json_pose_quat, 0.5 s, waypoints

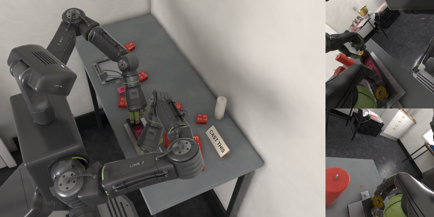R 328 -102 57, 0 0 -100, -72 -70 0, 21, tips 14 30 123, 24 66 125, 5 65 124, -10 41 62, -21 40 55. L 328 107 56, 0 0 -100, 17 99 0, 21, tips 17 -31 123, 23 -67 125, 6 -66 124, -10 -40 61, -21 -40 55. Base. Camera 78 -719 1116, 27 59 -76, 91 -42 0
{"right": {"position": [0.328, -0.102, 0.057], "rotation": [0.001, 0.921, -0.389, 0.000], "gripper": 0.021, "thumb": [0.014, 0.030, 0.123], "index": [0.024, 0.066, 0.125], "middle": [0.005, 0.065, 0.124], "ring": [-0.010, 0.041, 0.062], "little": [-0.021, 0.040, 0.055]}, "left": {"position": [0.328, 0.107, 0.056], "rotation": [0.001, -0.084, -0.996, 0.002], "gripper": 0.021, "thumb": [0.017, -0.031, 0.123], "index": [0.023, -0.067, 0.125], "middle": [0.006, -0.066, 0.124], "ring": [-0.010, -0.040, 0.061], "little": [-0.021, -0.040, 0.055]}, "base": [0.000, 0.000, 0.000]}

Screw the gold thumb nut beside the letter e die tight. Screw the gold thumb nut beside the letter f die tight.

{"right": {"position": [0.328, -0.105, 0.057], "rotation": [-0.003, 0.669, -0.743, 0.000], "gripper": 0.005, "thumb": [0.020, 0.065, 0.107], "index": [0.021, 0.048, 0.118], "middle": [0.005, 0.046, 0.116], "ring": [-0.010, 0.042, 0.057], "little": [-0.021, 0.041, 0.052]}, "left": {"position": [0.329, 0.105, 0.056], "rotation": [0.002, -0.496, -0.868, 0.000], "gripper": 0.005, "thumb": [0.017, -0.064, 0.108], "index": [0.021, -0.048, 0.119], "middle": [0.006, -0.050, 0.118], "ring": [-0.010, -0.041, 0.057], "little": [-0.021, -0.041, 0.052]}}
